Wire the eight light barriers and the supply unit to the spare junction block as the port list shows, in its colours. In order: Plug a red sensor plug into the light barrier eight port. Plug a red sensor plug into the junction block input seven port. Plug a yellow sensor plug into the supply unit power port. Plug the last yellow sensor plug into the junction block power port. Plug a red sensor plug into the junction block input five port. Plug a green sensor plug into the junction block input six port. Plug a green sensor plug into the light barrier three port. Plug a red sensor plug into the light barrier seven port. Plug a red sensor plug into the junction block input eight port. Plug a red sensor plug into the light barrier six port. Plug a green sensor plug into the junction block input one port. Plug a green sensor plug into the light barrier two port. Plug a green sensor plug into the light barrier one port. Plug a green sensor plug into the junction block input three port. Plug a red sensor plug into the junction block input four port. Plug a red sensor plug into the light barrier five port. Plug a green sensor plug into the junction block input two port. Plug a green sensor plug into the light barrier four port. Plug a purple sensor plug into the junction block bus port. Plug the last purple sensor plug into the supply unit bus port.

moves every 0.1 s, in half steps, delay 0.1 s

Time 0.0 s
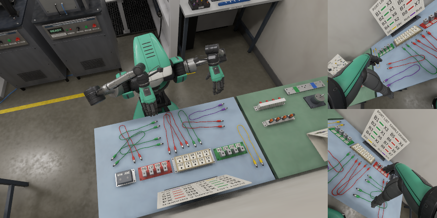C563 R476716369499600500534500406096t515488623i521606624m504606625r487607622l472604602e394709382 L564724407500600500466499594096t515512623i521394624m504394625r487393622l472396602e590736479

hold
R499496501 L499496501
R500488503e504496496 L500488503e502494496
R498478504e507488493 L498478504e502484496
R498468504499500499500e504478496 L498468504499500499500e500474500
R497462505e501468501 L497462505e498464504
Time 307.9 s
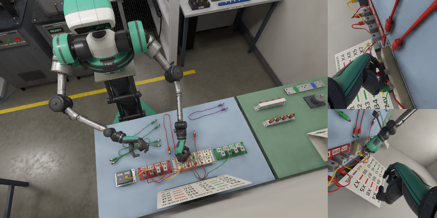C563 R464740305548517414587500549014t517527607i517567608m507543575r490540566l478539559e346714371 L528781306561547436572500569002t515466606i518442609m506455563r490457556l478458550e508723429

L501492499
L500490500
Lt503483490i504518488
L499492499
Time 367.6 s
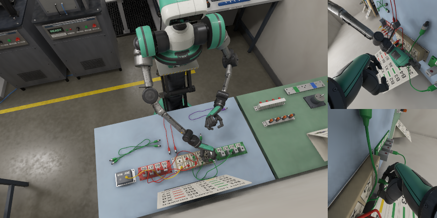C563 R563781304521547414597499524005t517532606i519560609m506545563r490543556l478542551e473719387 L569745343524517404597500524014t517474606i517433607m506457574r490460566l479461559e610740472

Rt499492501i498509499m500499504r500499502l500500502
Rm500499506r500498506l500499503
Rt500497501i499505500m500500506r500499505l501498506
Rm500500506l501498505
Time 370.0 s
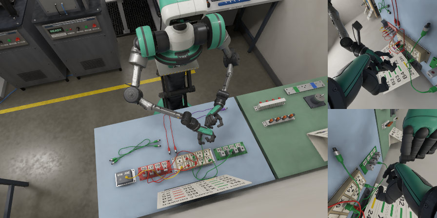C563 R556759326516569429597501523014t517526607i518568608m506543574r490540566l478539559e448714384 L568745344522518404597501522014t517474606i517434607m506457574r490460566l479461559e612739473

Li499498503 B501503515
B502507531
R511494515499498499500 Li499497502 B502512546
B502515558
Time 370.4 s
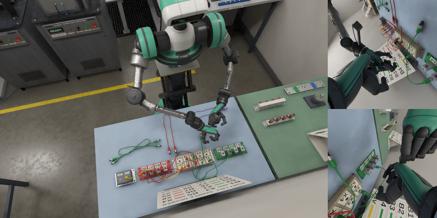C563 R569759329522569431595500531014t517526607i518568608m506543574r490540566l478539559e458714379 L580745349529518406595501530014t517474606i517433608m506457574r490460566l479461559e614739481

L512506492500496497500 B503517567
B503518573
B503518573
B503517569
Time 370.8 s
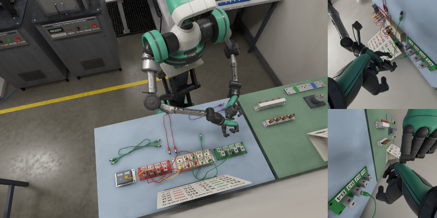C563 R603759344535569436587501549014t517526607i518568608m506543574r490540566l478539559e483714371 L610745365547518414588501548014t517474606i517433608m506457574r490460566l479461559e616739501

B503515560
B502512548
Li500498501 B502508534
B501504517
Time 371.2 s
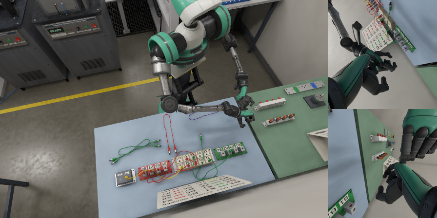C563 R625759359544569442579501561014t517526607i518568608m506543574r490540566l478539559e502714368 L629745380559517421580501560014t517474606i517433608m506457574r490460566l479461559e615739516

hold
hold
hold
hold
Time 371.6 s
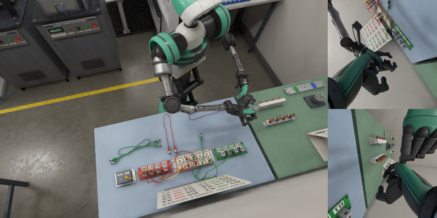C563 R626759359545569443579500562014t517526607i518568608m506543574r490540566l478539559e503714367 L629745381560517422579501561014t517474606i517433608m506457574r490460566l479461559e615739516

hold
R492490512504500502500 L518502490504498499500
R474486504510504505500t499497500i499503500 L529498485506502500500
R451480493519510510500t499492500i499508500 L547490477510508502500
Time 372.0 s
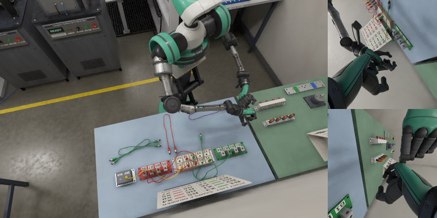C563 R623759359542571444580500560015t517526607i517568608m506543574r490540566l478539559e502713367 L632744380559519421580500560014t517474606i517433608m506457574r490460566l479461559e619736515

R432480478526514514500t498487504i498514504 L554484473514516506500i499497502
R429486469527516516500t498485511i498518513 L559480479514516506500i500499500e601388472
R438494472525514516500t499487515i499514515 L563482487514512506500i500501499e565416477
R443494476523514514500i500507510 L554484489512512505500e527462476
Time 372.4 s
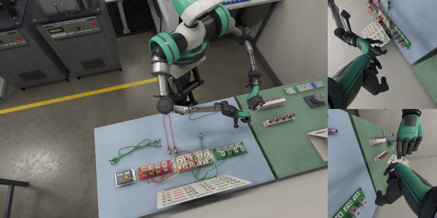C563 R609756355529584454585498552042t515509618i515589620m506543574r490540566l478539559e492709363 L642742375549529418586499551015t517474606i517431609m506457574r490460566l479461559e638717510

R442492474523514514500 L550480487512514505500
R424494466532516517500i500499501 L562476479515520508500
R399502453543522521500t500499501 L582472472521524511500
R384506445550526520500 L584468471521526511500
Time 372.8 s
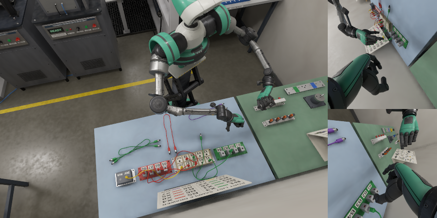C563 R593755349514595472591499541046t515506623i515590624m506543574r490540566l478539559e483705362 L655737372536540416592499539015t517474606i517432608m506457574r490460566l479461559e639716500

R380512444551526518500 L571472474519522507500
R381522448553526517500t500499500 L551482482515516505500
R382530450553528514500 L535486491510510502500
R389546454555528513500 L517494498506504500500
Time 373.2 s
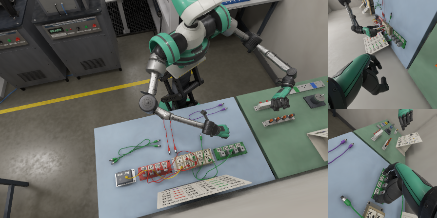C563 R568760339500600507598498522047t515504624i515589624m506543574r490540566l478539559e470703364 L666733367523549416597499526015t517474606i517432608m506457574r490460566l479461559e640710485

R399560462553526509500e481512509 L506498500
R418568471549524507500e498518507 L500500500501500501500
R436570479542520505500
R460558488531514502500 L501498499500500500500
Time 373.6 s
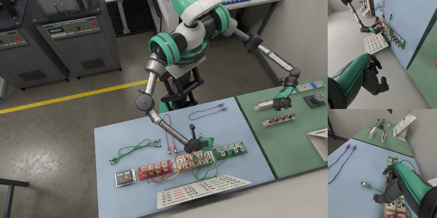C563 R550772334500591541600499504047t515504624i515589624m506543574r490540566l478539559e469707366 L667733367522550417597499525015t517474606i517432608m506457574r490460566l479461559e640709483

R478542496520510501500
R492522500510506502500 L501500501
hold
hold
